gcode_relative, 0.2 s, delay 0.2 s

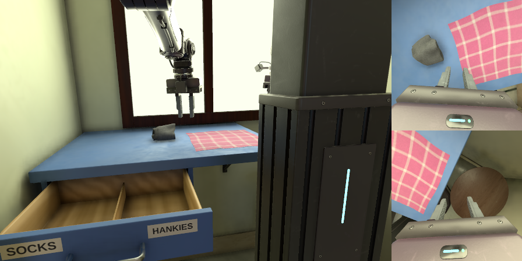R 373 -185 841, 7 5 -100, 55 -84 0, 50. L 345 154 838, 8 -4 -100, -39 -92 0, 30. Base. Camera -419 251 941, 96 -16 -21, -17 -98 -3

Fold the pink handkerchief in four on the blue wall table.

T1 G91 G1 X18.6 Y44.7 Z-6.2 A-0.4 B1.1 C-7.4 S47.4
T2 G91 G1 X-22.6 Y-29.9 Z-5.6 A0.2 B0.5 C4.9 S39.6
